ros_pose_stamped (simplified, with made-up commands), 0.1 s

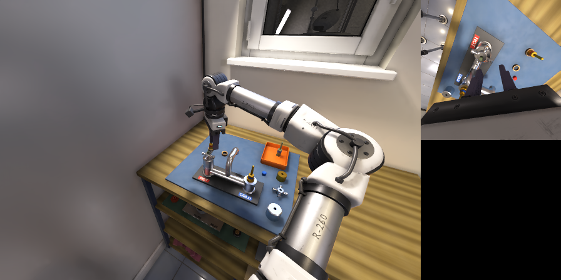R 739 130 162, 0 0 -100, 87 49 0, 36. Base. Camera 255 22 527, 79 20 -58, 25 -97 0
pose: {position: {x: 0.7386, y: 0.1304, z: 0.1623}, orientation: {x: 0.505, y: 0.863, z: 0.001, w: 0.002}}
gripper: {position: 0.0364}
base: {forward: 0.0000, left: 0.0000, turn_left: 0.000}

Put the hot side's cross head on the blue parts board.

pose: {position: {x: 0.7144, y: 0.1449, z: 0.1572}, orientation: {x: 0.489, y: 0.872, z: -0.003, w: -0.001}}
base: {forward: -0.0001, left: 0.0000, turn_left: 0.000}
